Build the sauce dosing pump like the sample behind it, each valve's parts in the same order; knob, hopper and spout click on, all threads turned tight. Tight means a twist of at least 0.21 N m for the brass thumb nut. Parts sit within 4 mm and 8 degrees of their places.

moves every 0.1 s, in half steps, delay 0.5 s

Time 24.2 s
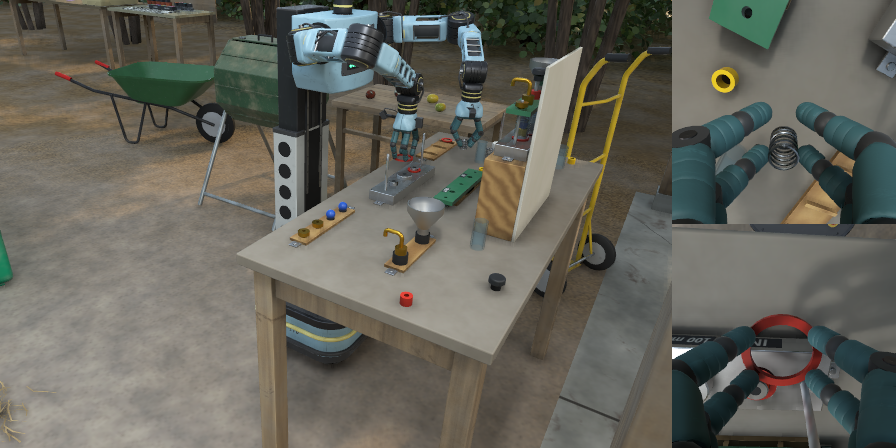C527 R556638654501600501552499585036t519473630i519525631m481524631r481472631e513549600 L607631668500600500401500513016t519516631i519484631m481482632r481518632e608553741

R503508483
R501508494 Lm500509497r500492497
Lr500491497
R498502502
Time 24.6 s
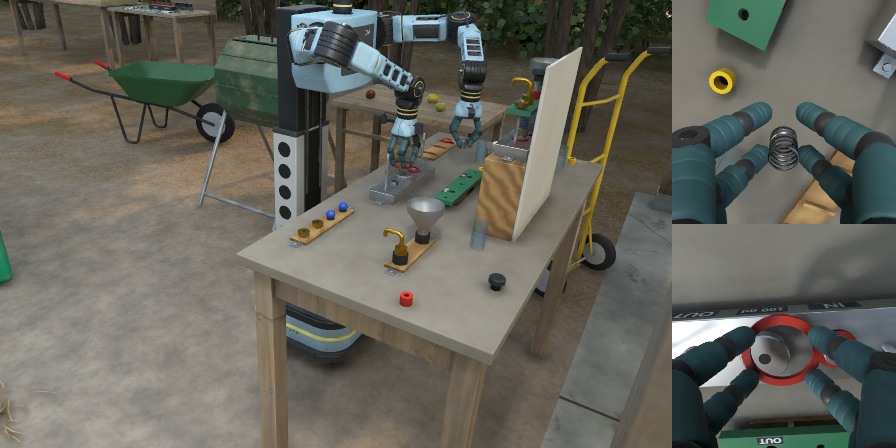C527 R554637635500600501560499580036t519473630i519525631m481524631r481472631e499548594 L607631668500600500401500513016t519516631i519484631m481482632r481518632e608553741

Lm500510497
Lr500490497
hold
Lm500511496
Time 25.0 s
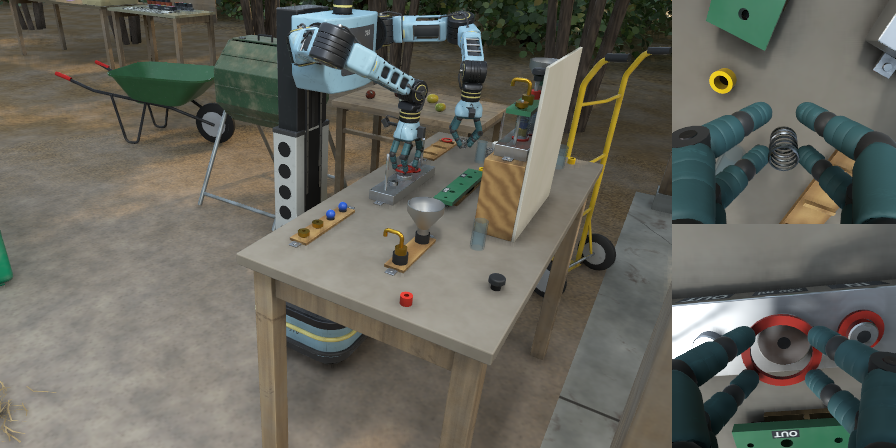C527 R555638630500600500562500579036t519473630i519525631m481524631r481472631e497548593 L607631668500600500401500513016t519516631i519484631m481482631r481518631e608553741

hold
R499498504 Lr500489496
L501500504m500511496
Lm500512496
R501500504 Lr500488496
L498498502
